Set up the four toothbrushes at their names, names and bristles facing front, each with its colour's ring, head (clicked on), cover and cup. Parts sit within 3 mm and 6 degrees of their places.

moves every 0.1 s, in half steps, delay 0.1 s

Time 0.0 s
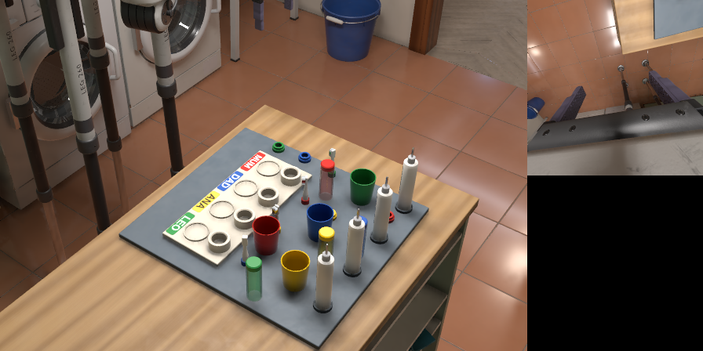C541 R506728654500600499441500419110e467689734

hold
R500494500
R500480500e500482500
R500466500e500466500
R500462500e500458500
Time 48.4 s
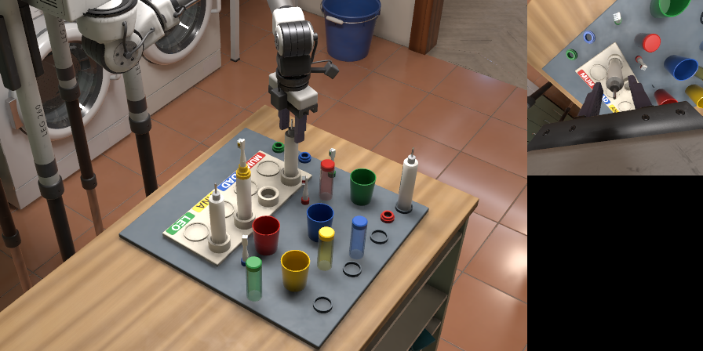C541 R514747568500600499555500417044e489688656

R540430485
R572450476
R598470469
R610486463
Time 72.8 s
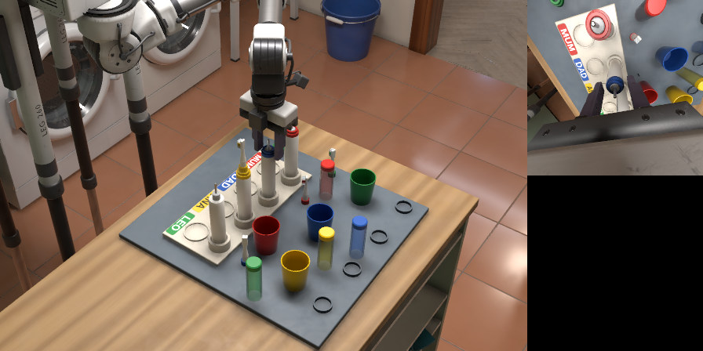C541 R502748552500600500580500440041e497690643

R500462500
R501432504
R502408514
R505412533
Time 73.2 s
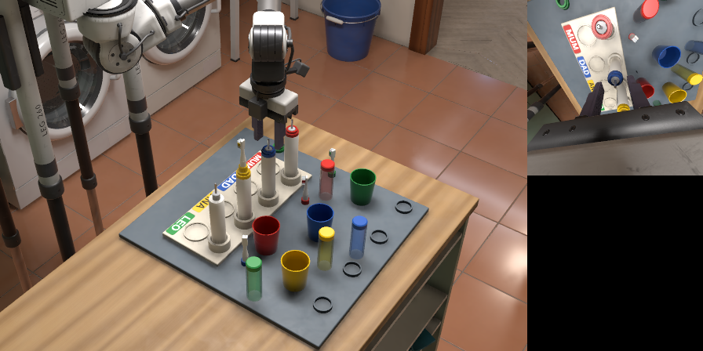C541 R502739552500600500580500440041e496687643

R507438553
R510482574
R512522588
R513554596
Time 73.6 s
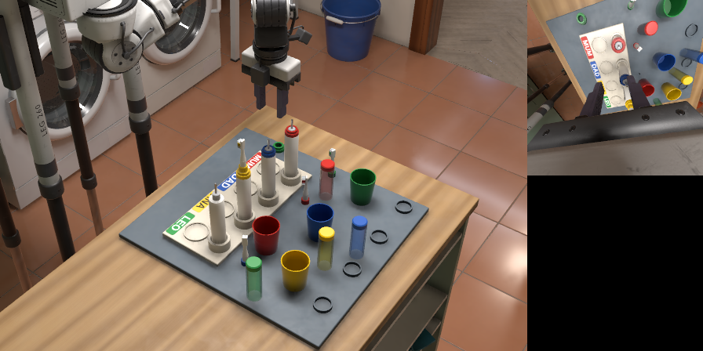C541 R503729564500600499580499440041e490683651

R512572591
R511582587
R511586581501498501500
R510590577
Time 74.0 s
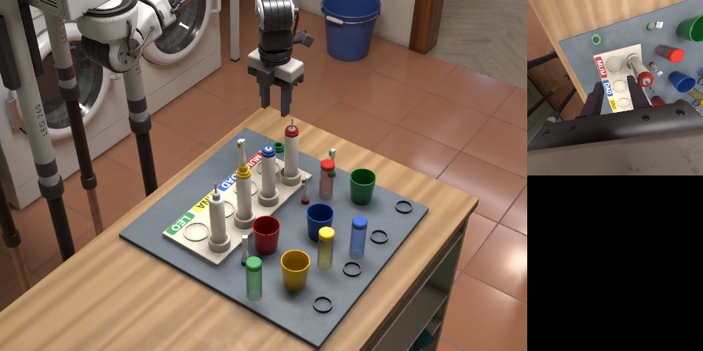C541 R506744582500600499580499440041e482694667

R509594570500500500500
R507598561
R507602550
R505594536
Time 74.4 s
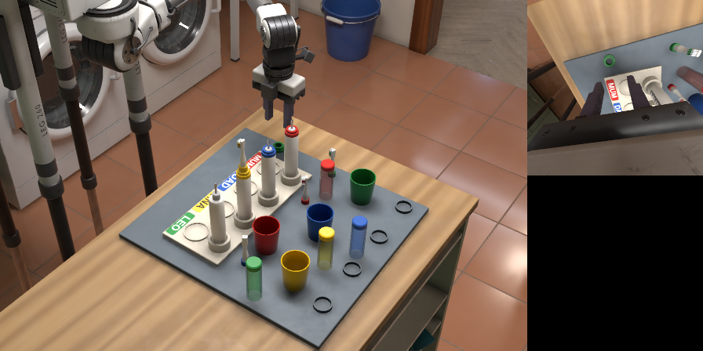C541 R508763596500600499580500440041e473705678

R503578521
R500550508
R500524503
hold
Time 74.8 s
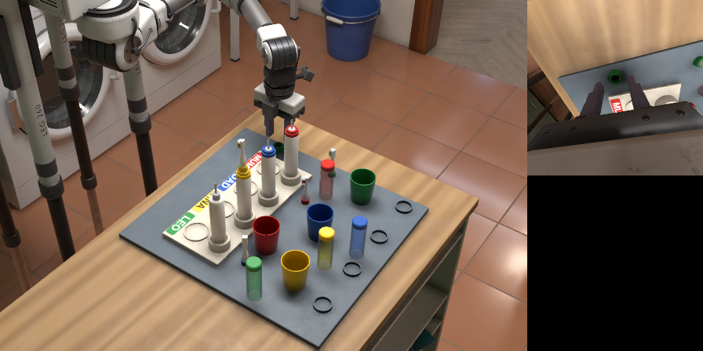C541 R508777599500600499580500440041e469713682

hold
hold
R500514500
R499530499
R499536499
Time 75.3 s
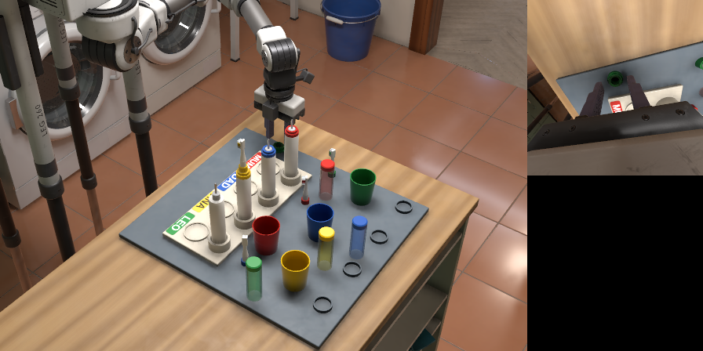C541 R508779600500600499580500440041e469714682

R500530500
R500516500
R500506500
hold
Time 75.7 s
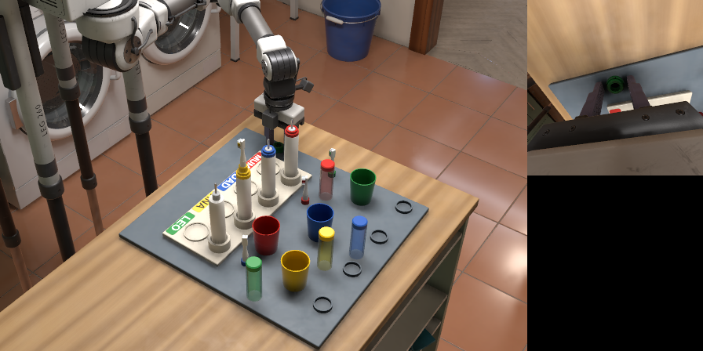C541 R508784599500600499580500440041e470717681

hold
R500500500500500500483
hold
hold
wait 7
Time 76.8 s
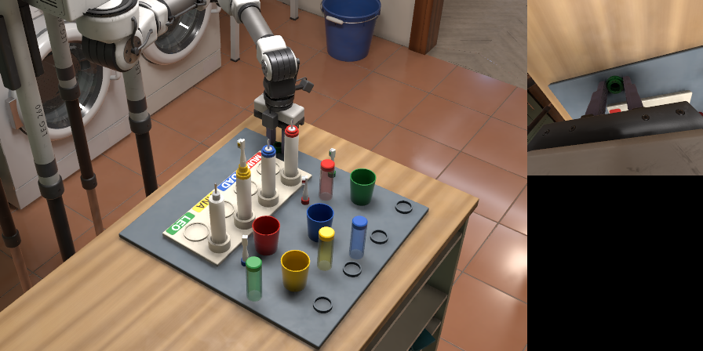C541 R508784599500600499580500440028e470717681

R500488500
R501466499
R499438493
R494414484500498500500
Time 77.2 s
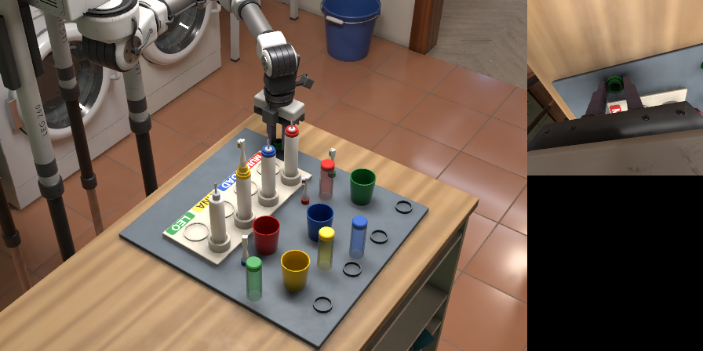C541 R508780599500600499580500440028e470715681

R488406468
R480408451499496501500
R474416435
R472424423500496500500
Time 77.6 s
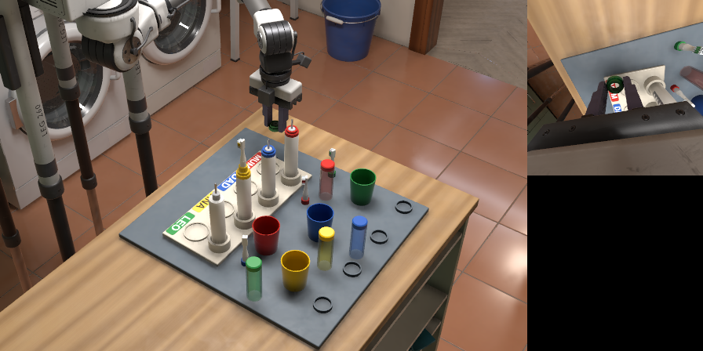C541 R505761592500600499581499442028e473706678

R469430418500494500500
R468434416500494500500
R468432419500494500500
R468432419500494500500
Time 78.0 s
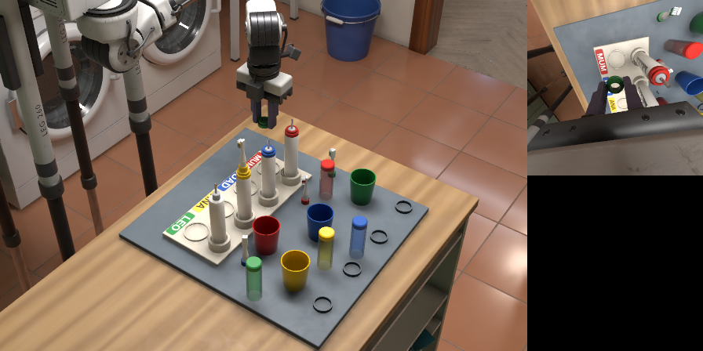C541 R499747576500600500583500445028e482696667

R469432418499494501500
R468434416499496501500
R469432418500496500500
R468434416500494500500e525456414
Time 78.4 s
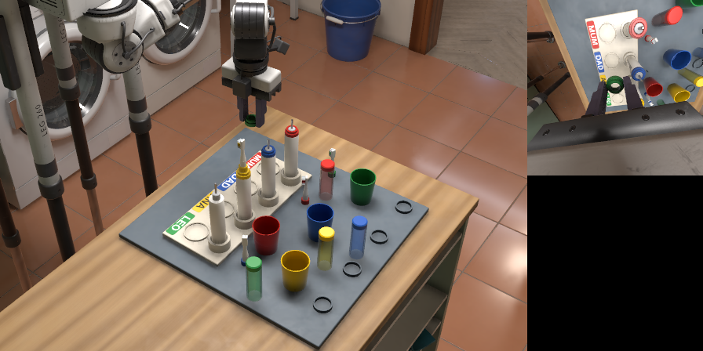C541 R492733559500600499585500448028e490685652

R466436415500494500500e532480407
R467440412499494501500e529484401
R465448410500496500500e522480399
R463460404500496500500e521490392
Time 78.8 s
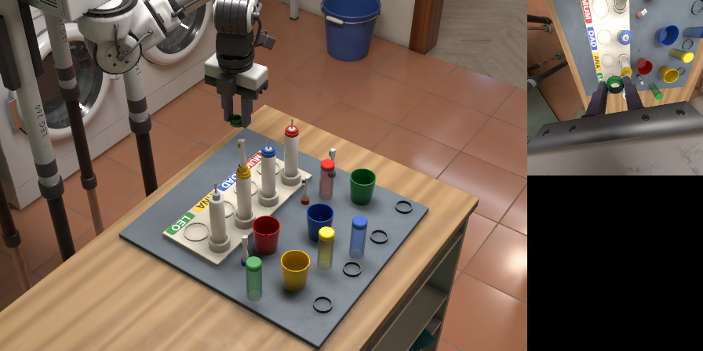C541 R486721542499600500587501451028e496679633

R463484404499496499500e518502395
R467514412500494500500
R473548431
R481576452
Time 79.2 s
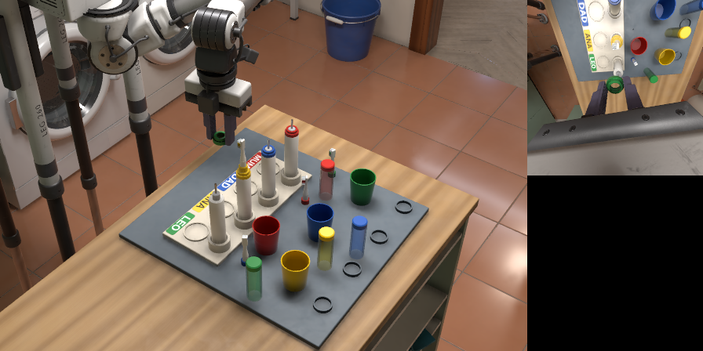C541 R478719524499600500589501454028e499677612

R490584474497498500500
R495574488
R499548496
R499522499
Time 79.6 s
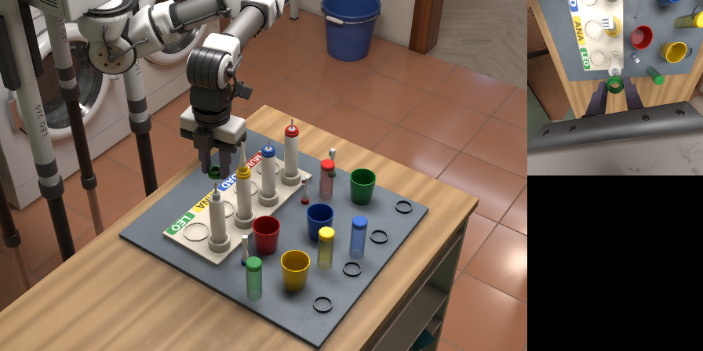C541 R476733519499600500589500455028e501682606

hold
hold
hold
R500518500
R500538500
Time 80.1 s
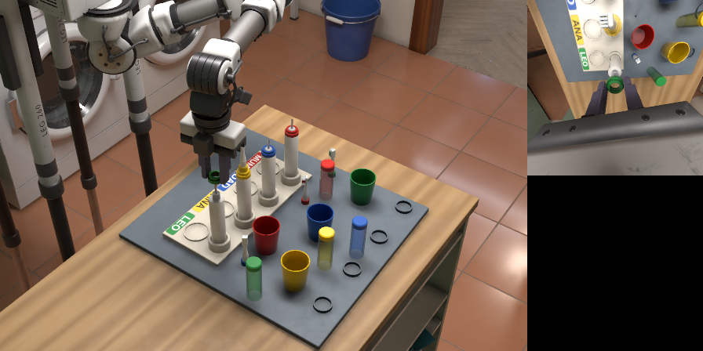C541 R476736519499600499589500455028e502684606

R500546500
R500538500
R500530500
R499526501
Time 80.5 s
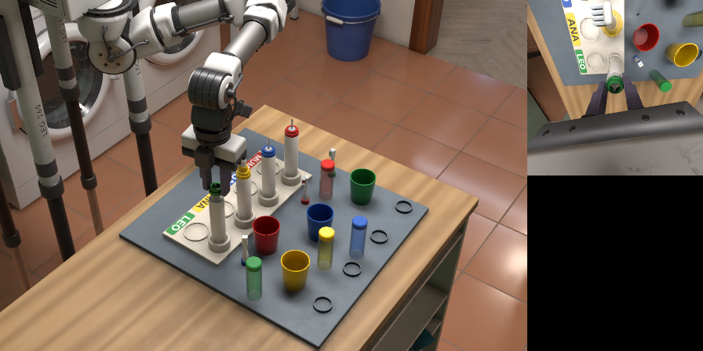C541 R476744519499600499589500455028e503687606

R500522500
R500520500
hold
hold
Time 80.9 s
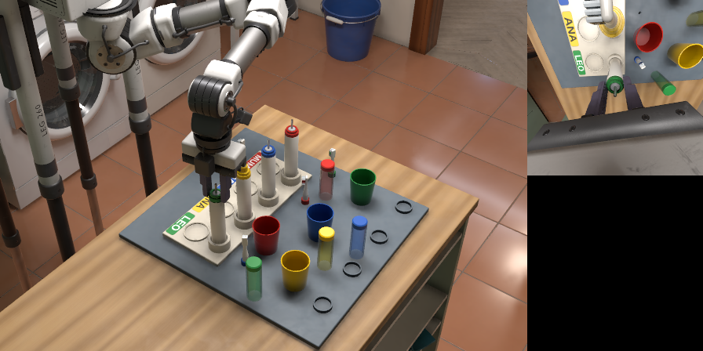C541 R476748518499600499589500455028e504689605

R501502501
hold
hold
hold
R500502500500500500513
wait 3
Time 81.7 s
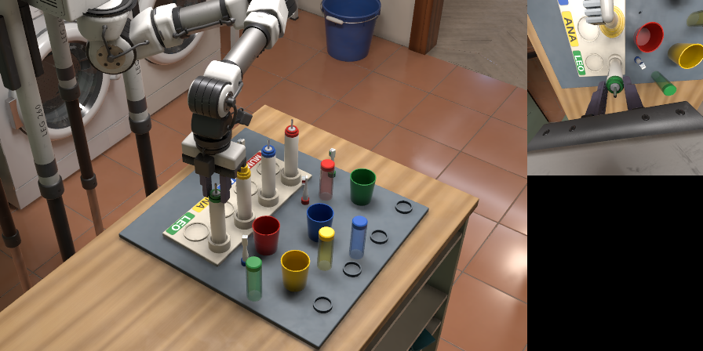C541 R476748519499600499589500455034e504689606

hold
hold
R501486499
R501466499
R504442499501496499500
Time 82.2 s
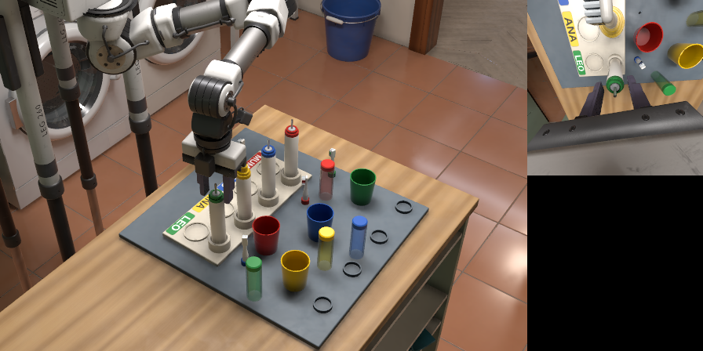C541 R476747518499600499589500455041e504689606

R507426496504490499500
R515430489506486497500
R525452480506484497500
R538490471507482496500
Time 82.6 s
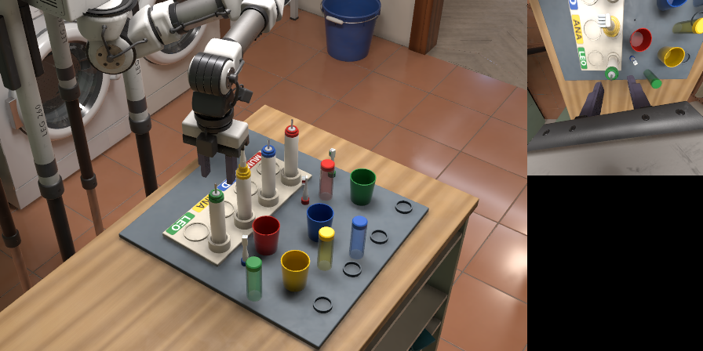C541 R478733517500600502592500461041e501682604

R547526466509480498500
R546558467509476498500
R538578474509474498500
R525592483509474498500
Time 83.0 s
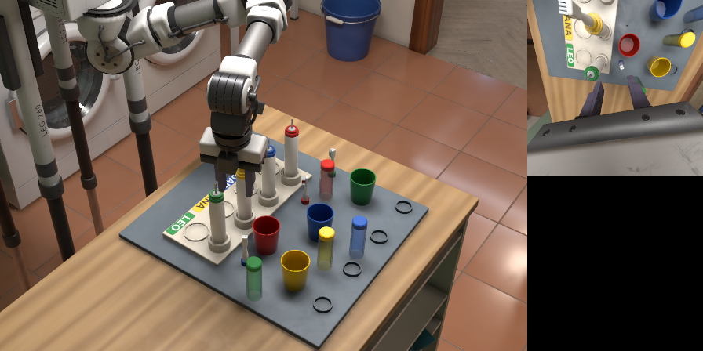C541 R487740511501600508597501476041e501682597

R513598491509474498500
R506590497506480497500
R501572499504488499500
R500546500
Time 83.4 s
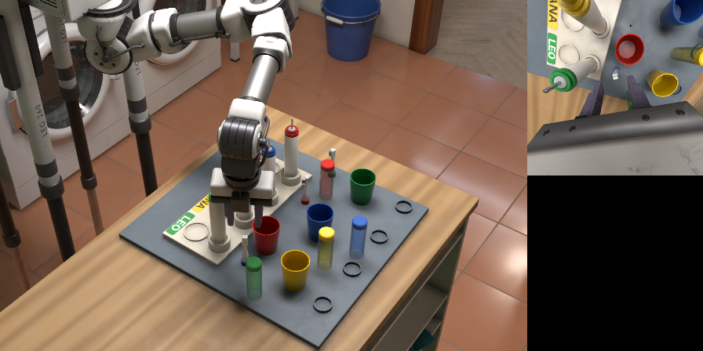C541 R490756509500599513600501491041e502690591

R500520500
hold
hold
hold
R500520500500502500487
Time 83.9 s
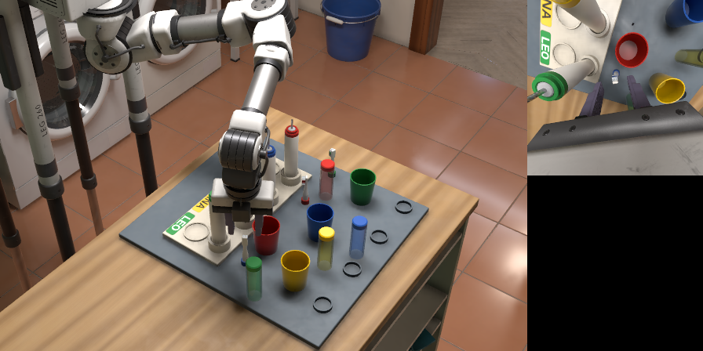C541 R490762509500599514600501493041e503692590

R500540500500504500500
R500548500
R500538500
R500522500
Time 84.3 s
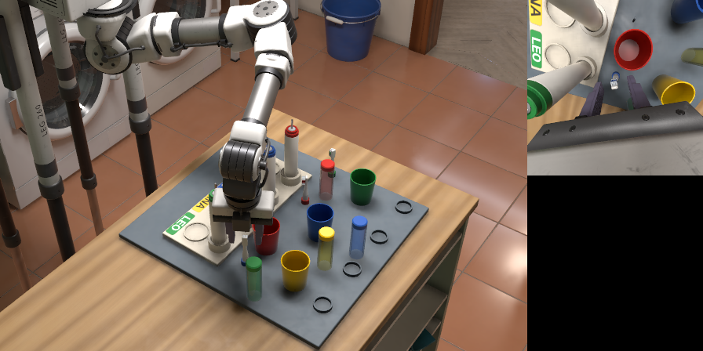C541 R490769509500599514600501491038e504695589

hold
hold
R500500500
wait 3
R500500500500500500472
hold
hold
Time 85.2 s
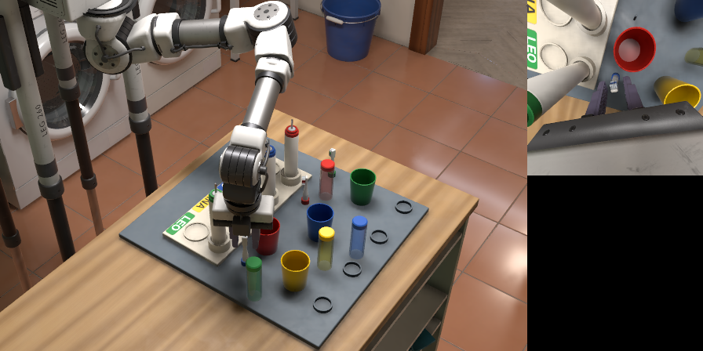C541 R490771509500599514600501491028e504697589

hold
hold
hold
R500488500
R500466500
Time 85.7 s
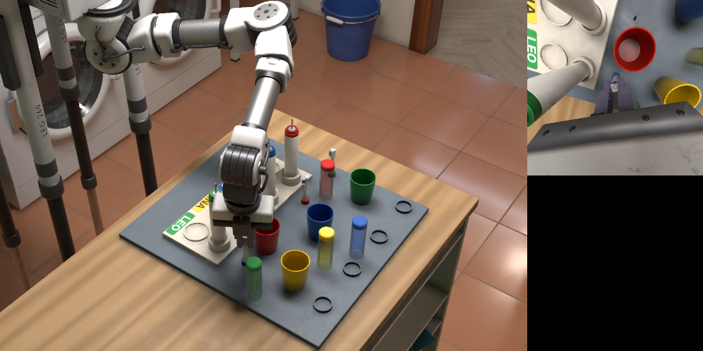C541 R490771509500599514600501491010e504697589

R500440500
R500418503500496500500
R501400507500488500500
R504390513500478500500
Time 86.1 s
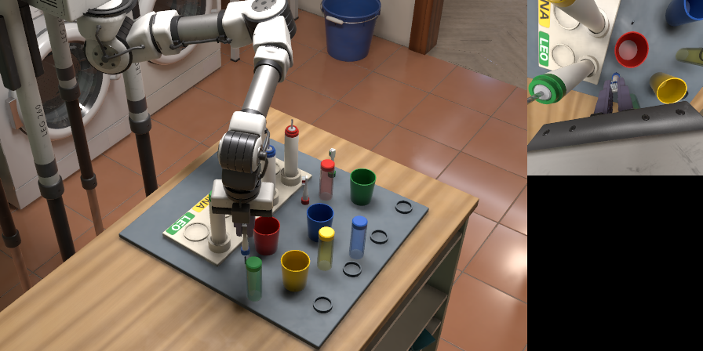C541 R490761509500599514600501492010e503692590

R506386522500470500500
R507388529500464500500
R509392537501460499500e494472538
R510396544501460499500e495478539
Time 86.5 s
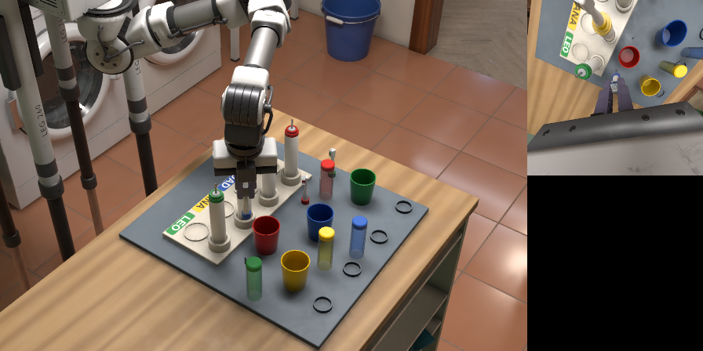C541 R491738513498599513599501511010e500680596

R516402553501460501500
R517404560501460501500
R518408568501458501500
R519414575500458500500e489482563
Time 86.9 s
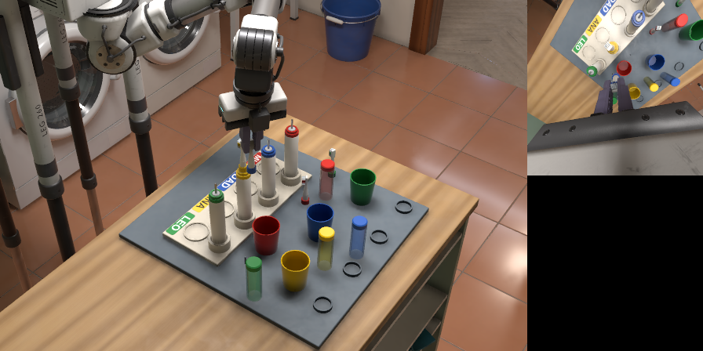C541 R493718523494599513593501538010e497674605

R522428582500460500500e492494569
R525444588500462500500e487492576
R524472586501464501500
R520512576501466501500
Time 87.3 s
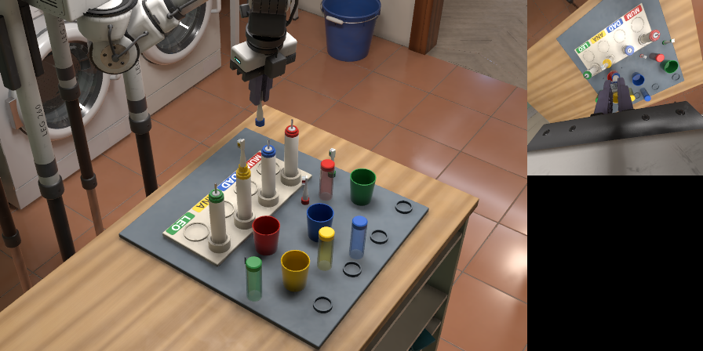C541 R498703539491599510578501562010e495670620

R517556558501470501500
R511590536501474499500
R506596519501482499500
R502580509500490500500
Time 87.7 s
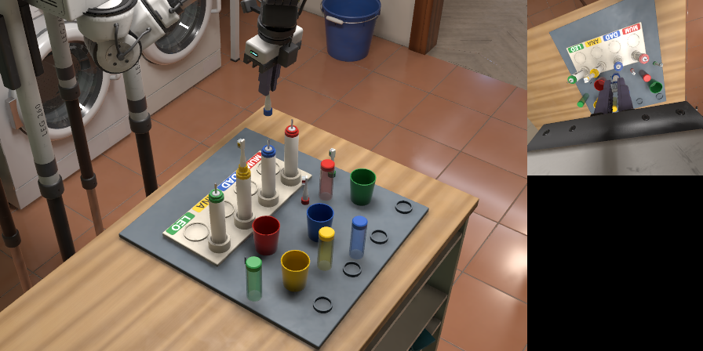C541 R501711551488599508563501578010e493673634

R500552503
R500524500
hold
hold
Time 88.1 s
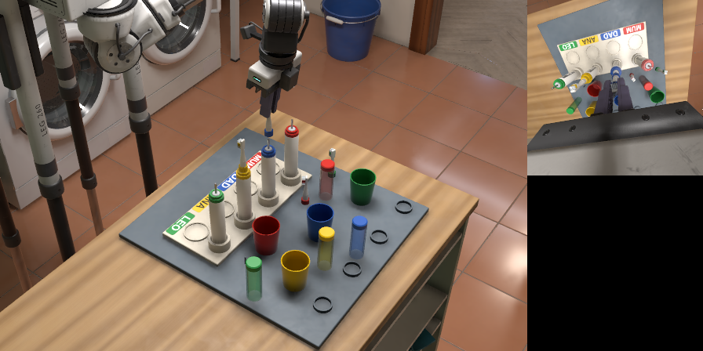C541 R501723553488599508560501580010e494678637

R500500500
R500502500
R500514500
R497526500
R497530500
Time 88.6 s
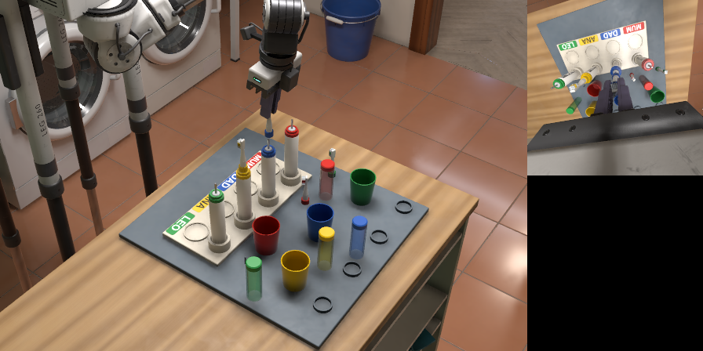C541 R501724552488599508560501580010e494678636

R500528500
R503528500
R500532500
R500532500
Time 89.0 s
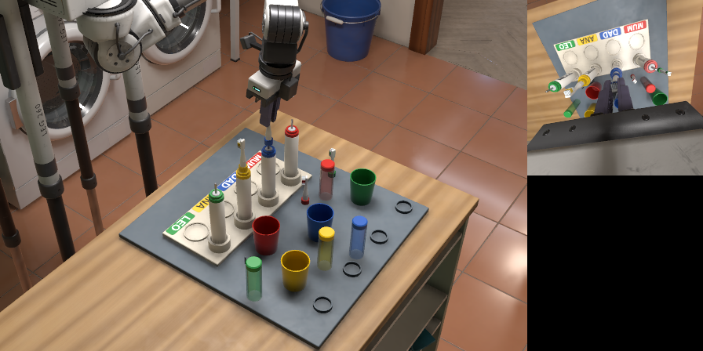C541 R501729552488599508560501580010e495680637

R500536500
R501536501
hold
R503516500
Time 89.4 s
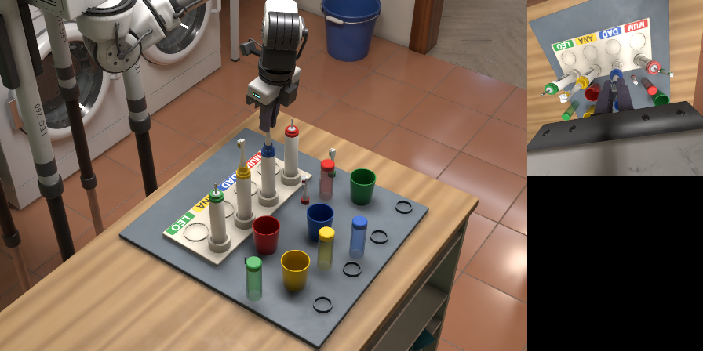C541 R501732552488599508560501580010e496681637

R503508500
R503504500
R500502500
R500500500
